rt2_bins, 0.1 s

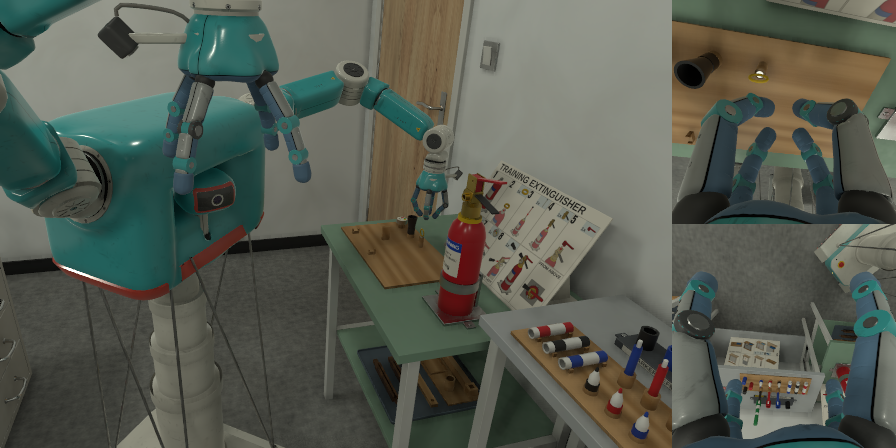R 421 -370 538, 0 0 -100, 0 100 0, 126, tips 0 -73 123, 72 0 123, 0 72 123, -72 0 123. L 440 544 132, -1 -3 -100, 100 7 -1, 25, tips 0 19 123, 20 0 123, 0 -20 123, -20 0 123. Base. Camera 682 -753 683, -34 84 -42, 92 39 4

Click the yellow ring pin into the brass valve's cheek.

0 128 128 128 128 128 128 0 128 128 128 128 128 128 128 128 128 128 128 128 125 134 121 130 128 119 203 128 128 128 128 128 128 128 128 128 128 128 128 128 128 128
